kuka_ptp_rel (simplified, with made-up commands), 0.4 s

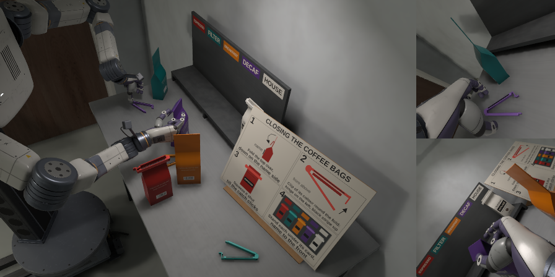R joints 66 19 -111 86 122 50 47, 600 101 166, 26 96 8, 96 -26 0, 23, tips 15 20 124, 15 73 125, 7 44 74, -10 40 66, -21 40 60. L joints 66 61 -101 126 41 -104 148, 392 333 58, 1 0 -100, -23 -97 0, 62, tips 15 -8 124, 23 -85 125, 6 -85 126, -10 -40 66, -21 -40 59. Torso joints 716. Base. Camera 745 -743 891, -2 71 -71, 100 4 1

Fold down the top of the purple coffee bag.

R: PTP_REL {A1 -0.53, A2 -0.35, A3 0.16, A4 0.02, A5 -0.21, A6 0.50, A7 0.00}
R: GRIP(18.5)
R: SET_thumb({thumb_x 0.1, thumb_y 1.3, thumb_z 0.6})
R: SET_index({index_x -0.2, index_y -3.7, index_z -0.3})
L: PTP_REL {A1 -2.08, A2 -0.93, A3 -0.77, A4 -2.94, A5 -1.71, A6 2.50, A7 -0.60}
L: GRIP(50.0)
L: SET_thumb({thumb_x 0.0, thumb_y -5.9, thumb_z 0.0})
L: SET_index({index_x 0.1, index_y 6.1, index_z 0.2})
L: SET_middle({middle_x -0.9, middle_y 6.4, middle_z 0.2})
